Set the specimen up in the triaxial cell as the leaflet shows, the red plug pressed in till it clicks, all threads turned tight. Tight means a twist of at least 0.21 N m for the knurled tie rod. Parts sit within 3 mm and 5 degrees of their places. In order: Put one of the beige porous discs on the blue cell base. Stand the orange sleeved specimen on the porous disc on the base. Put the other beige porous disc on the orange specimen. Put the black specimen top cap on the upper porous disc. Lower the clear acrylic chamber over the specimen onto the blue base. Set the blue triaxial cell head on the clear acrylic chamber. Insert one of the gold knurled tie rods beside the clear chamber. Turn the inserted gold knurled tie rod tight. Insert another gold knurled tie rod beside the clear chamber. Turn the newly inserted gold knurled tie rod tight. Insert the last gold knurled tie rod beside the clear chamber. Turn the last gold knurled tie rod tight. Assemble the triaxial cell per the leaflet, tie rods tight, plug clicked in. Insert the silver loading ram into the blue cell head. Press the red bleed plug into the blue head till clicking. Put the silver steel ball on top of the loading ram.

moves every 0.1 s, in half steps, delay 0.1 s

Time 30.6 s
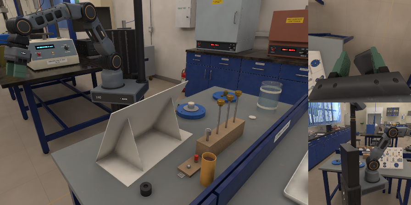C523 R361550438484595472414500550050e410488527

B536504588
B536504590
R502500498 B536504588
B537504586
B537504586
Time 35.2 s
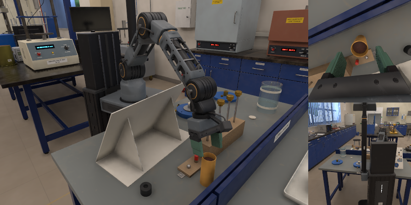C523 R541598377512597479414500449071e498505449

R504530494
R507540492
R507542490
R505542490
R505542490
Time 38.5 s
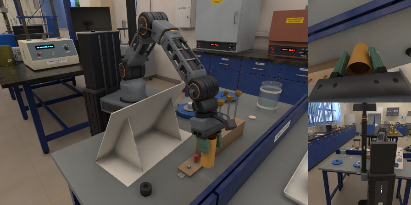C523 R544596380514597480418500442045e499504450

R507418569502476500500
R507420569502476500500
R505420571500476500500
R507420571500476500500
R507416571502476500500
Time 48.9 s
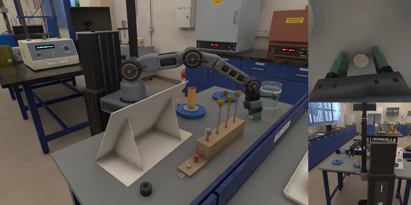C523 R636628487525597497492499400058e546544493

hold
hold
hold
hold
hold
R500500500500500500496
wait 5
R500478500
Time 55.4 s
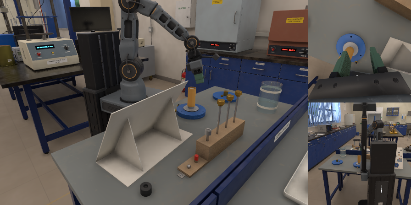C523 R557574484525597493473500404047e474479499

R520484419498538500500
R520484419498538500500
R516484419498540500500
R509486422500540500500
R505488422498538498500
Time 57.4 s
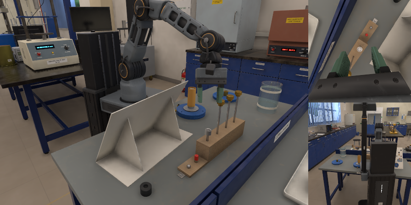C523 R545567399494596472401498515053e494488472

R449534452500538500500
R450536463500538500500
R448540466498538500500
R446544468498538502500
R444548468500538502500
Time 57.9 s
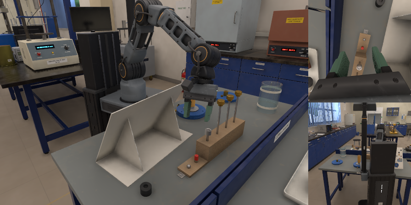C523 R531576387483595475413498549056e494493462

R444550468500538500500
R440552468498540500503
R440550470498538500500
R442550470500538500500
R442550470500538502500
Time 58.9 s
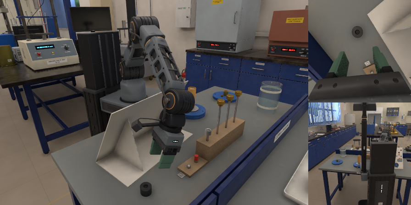C523 R500604370469595491467498594059e490510441

R457556481498524502500
R473550488500512502500
R484542493500504500500
R494522498
R498506500
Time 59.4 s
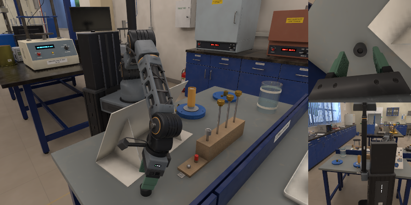C523 R491616365467594497485498599059e487520433

hold
hold
R496516500
R492532501
R490538501
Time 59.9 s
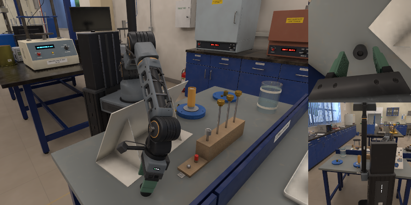C523 R490620365468595497484498599059e487521432

R490530499
R494518500
hold
R500500500
R500500500500500500475
hold
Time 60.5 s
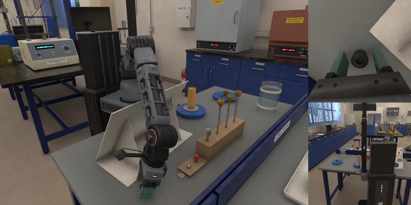C523 R488626365468595497484498599059e487524430

hold
hold
hold
hold
hold
hold
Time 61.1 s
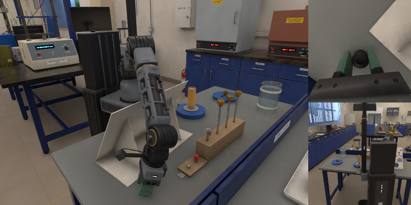C523 R488626365468595497484498599037e487524430

hold
R500498500500500500496
hold
hold
R500500500
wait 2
R500478500
R502458500
R509444509500494500500
R521442517500486500500
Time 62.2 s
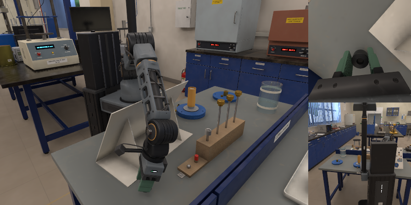C523 R488621365468595496484498599037e486522432

R536442529500474500500
R547444539500468500500
R553446544500464500500
R553446544502464500500
R551446544502464500500
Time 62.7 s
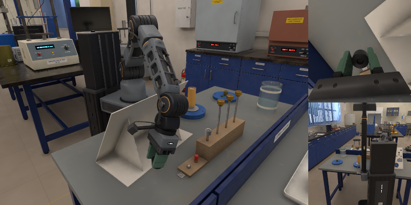C523 R498606373470595488461499592037e489507442

R553446544500464500500
R553446544500462500500
R553448544502462500500
R553446544502464500500
R551446544500464500500
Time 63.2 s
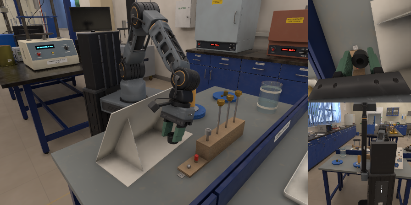C523 R512592385475595480432498573037e491495457

R553446544500464500500
R553446544500464500500
R555446544502464500500
R553446544502462500500
R553448544500462500500
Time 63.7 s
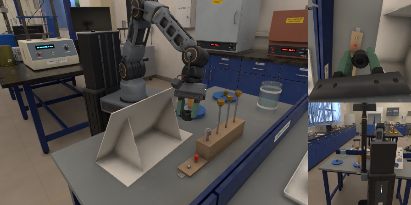C523 R528576398484595473410498544037e490488470

R553448544500464498500
R555446544500464498500
R553446544500462500500
R549450541500464500500
R545454539502464500500
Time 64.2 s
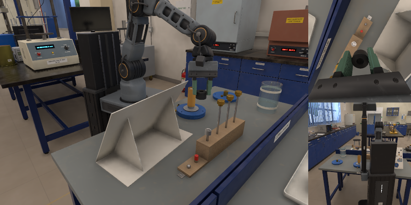C523 R542562410495595469401498510037e488484480

R549456549502466500500
R550460564500468500500
R535478569500468500500
R515500567500468500500
R508514565500466500500
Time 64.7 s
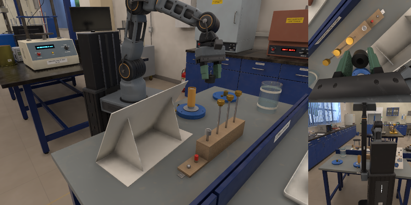C523 R552553426504595470402498479037e485482488

R505518567500464500500
R503522572502464500500
R503524578502462500500
R502524582502462500500
R502526586500462500500
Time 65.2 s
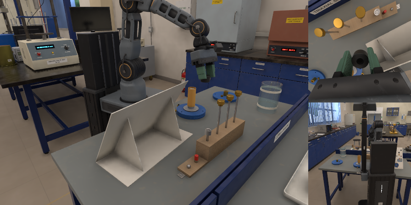C523 R553558445514595473415498448037e477480495

R500528584500464500500
R500528584502464500500
R502526584502464500500
R500526586502462500500
R500528586502462500500
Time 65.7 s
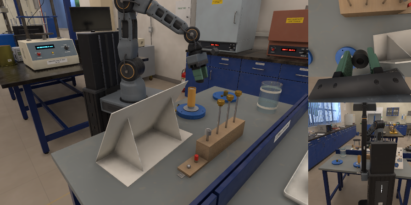C523 R553566468522595480437498422037e470479499

R502528584502464500500
R502526584500464500500
R500526586500464500500
R500526586502462498500
R500528582502464500500
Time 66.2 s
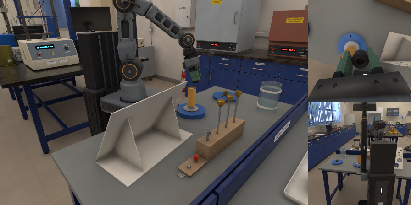C523 R553573491528595489467498405037e467479500

R501532572502468500500
R502536558502472500500
R502536536
R501534516500494500500
R500522504
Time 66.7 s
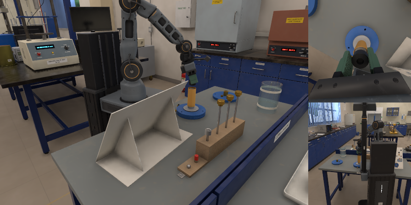C523 R553582505530595496490499401037e473479500

hold
hold
hold
R500508498500502500500
R500516498
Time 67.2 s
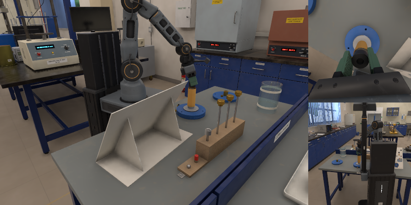C523 R553584506530595496490499400037e475479500

R500520498
R500518498
R500512500
R500504500
hold
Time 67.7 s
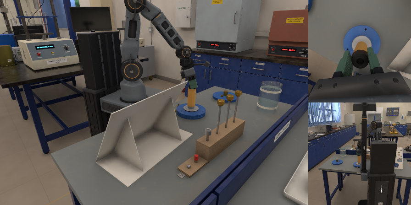C523 R553588505530595496490499401037e479480500

hold
R500500500500500500511
hold
hold
hold
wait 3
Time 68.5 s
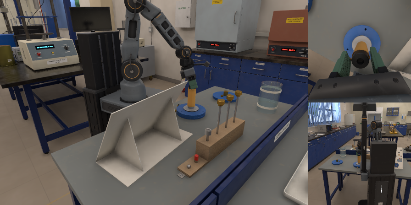C523 R553588505530595496490499401048e478480500

hold
R494480500
R484456497
R476438476502508500500
R469432450500514500500
R469436428500520500500
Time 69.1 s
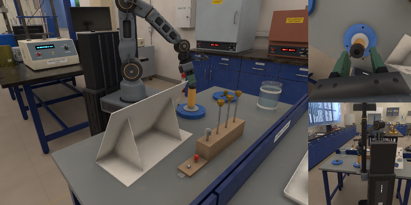C523 R549578502530595496486500401048e469479499

R468444416500524500500
R468448408498526500500
R466448405498526502500
R466452404498526500500
R467456402498526500500
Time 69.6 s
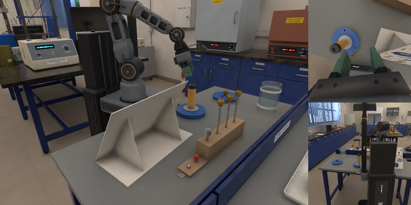C523 R541563479528595490465500406048e452481503

R465462399498528500500
R465470397498528500500
R465478395498528500500
R463486393498526502500
R461492393498526502500
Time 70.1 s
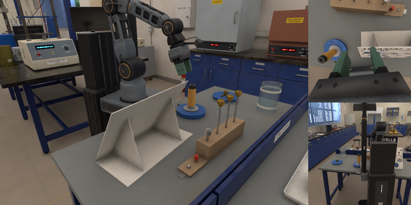C523 R532555453526595483444500417048e454482511

R461498393500526500500
R461500393498526500500
R463502393498528500500
R461502391498528500500
R461504393498526502500
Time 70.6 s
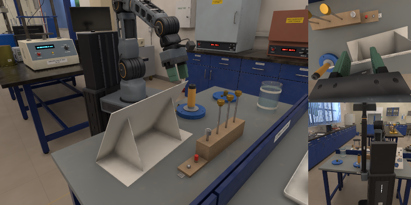C523 R522554425521595478426501433048e466479505

R461508391498526502500
R461510393498526500500
R461512393498526500500
R461512393498526500500
R461514393498528500500
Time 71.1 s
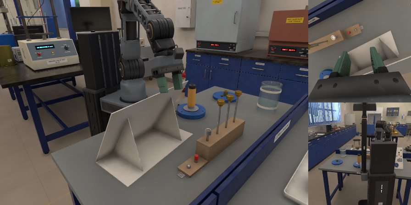C523 R514556400516595473414500450048e474480488

R463516395498526500500
R463518399498524500500
R464518405500524500503
R473514426500520500500
R483508453498512500500
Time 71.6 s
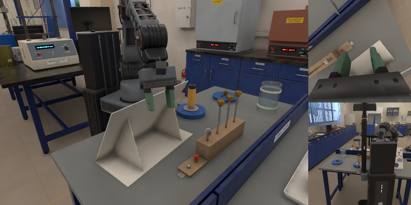C523 R504560372509595470404500472048e478487467

R492504475
R497502492
hold
hold
hold
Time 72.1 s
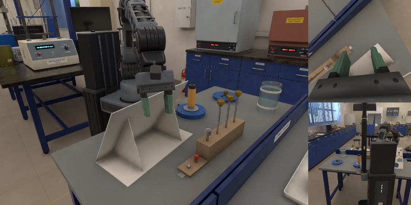C523 R502560367508595469403500476051e478489462

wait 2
B499500502
B497500509
B494500520
B491500533
R502500502 B488499543
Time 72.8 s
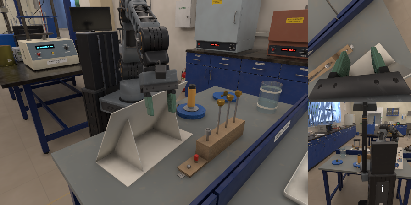C523 R504561369509595469404500473051e478489463

B485499552
B482499558
R500500500 B480499564
R502500500 B478499572
B477498576
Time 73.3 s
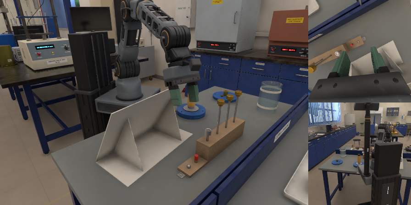C523 R524561385514595471411500455051e479489472

B476498580
B476498580
B475498580
B475498580
B477498577
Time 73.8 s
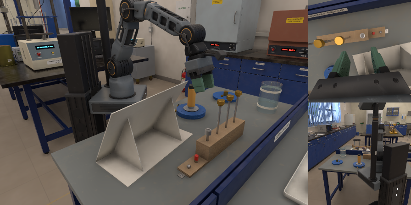C523 R545561416522595477427500431051e477489486

B479498572
B480498566
B481499560
B484499551
R500500498 B487499543
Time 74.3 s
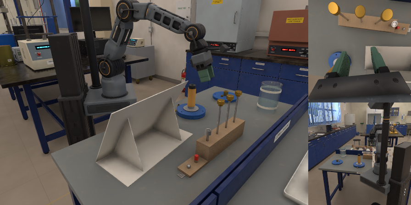C523 R556560450528595484450500414051e472489497

B489499535
B492499524
R500500498 B496499513
R500502496 B502500505
B513500507
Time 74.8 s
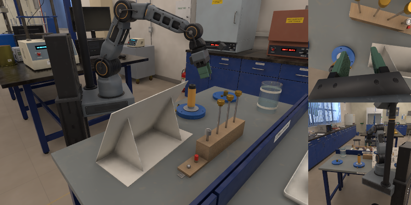C523 R557560461529595486458500409051e469489502

B528500513
R506502502 B542500522
R506502504 B552501529
B558502531
B559502530
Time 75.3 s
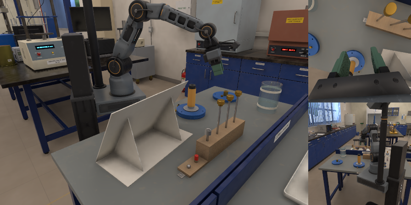C523 R579561475530595488463500407051e485489509

B557502527
B548501523
B537501517
R496498498 B522501510
R496498496
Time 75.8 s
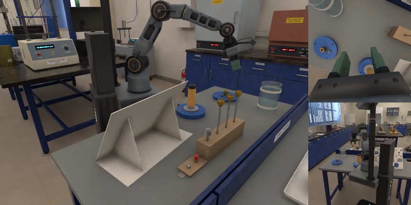C523 R605561496531595491471500404051e511489523

hold
B500500498
B502500499
B504500500
B505500501
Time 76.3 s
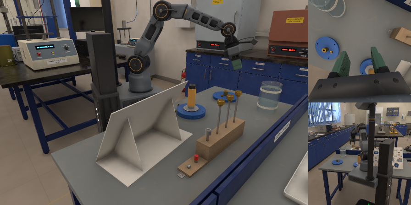C523 R607561498531595491472500404051e513489525

B505500502
B506500503
B507500504
B508500504
B508500505
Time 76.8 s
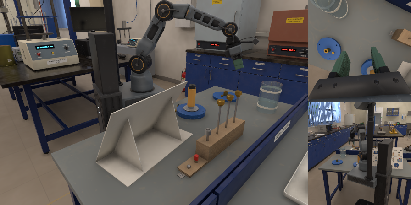C523 R610561500531595491473500404051e516489526

B509500505
B509500505
B510500504
B510500504
B511500505
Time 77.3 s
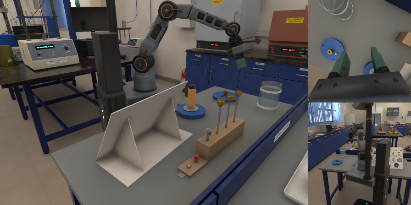C523 R615561505531595492474500403051e520489529

B511501505
B511501505
B511500505
B511500504
B511500505
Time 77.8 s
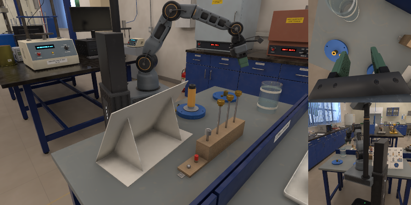C523 R620561510531595492476500403051e526489533

B510501505
B510501505
B510500504
B510500503
B509500504
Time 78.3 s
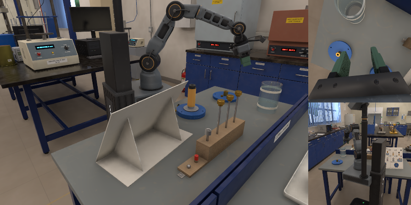C523 R626561515531595493478500403051e531489536

B508500504
B508500504
B507500503
B506500503
B506500503
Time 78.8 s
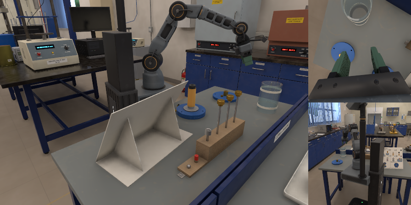C523 R630561519531595493479500402051e534489539

B505500502
B504500502
B503500501
hold
hold
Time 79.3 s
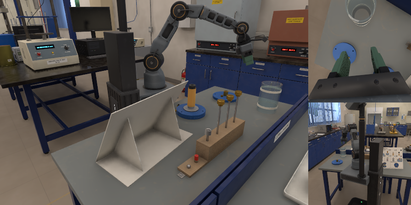C523 R632561521532595494480500402051e537489541

hold
hold
hold
hold
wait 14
B502500498
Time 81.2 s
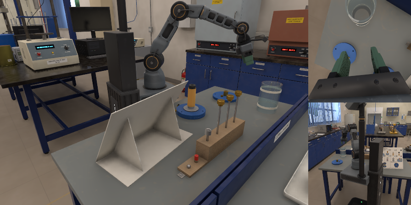C523 R632561521531595494480500402051e537489541

B509500486
B518500470
R504502500 B524499459
R502502498 B522499463
B513500480
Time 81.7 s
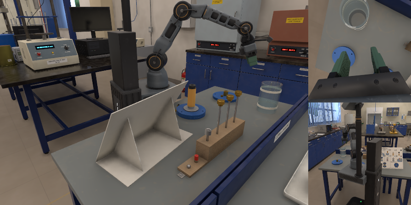C523 R636561514531595491473500404051e542489540

R496498502
hold
hold
hold
hold
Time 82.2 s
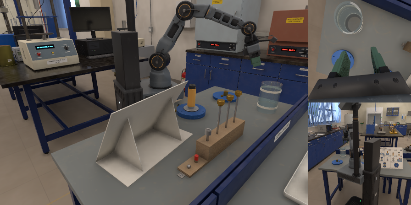C523 R638561510531595490469500405051e545489540

hold
hold
R506506496502508502497
R515514493506516506492
R523522490507522511500
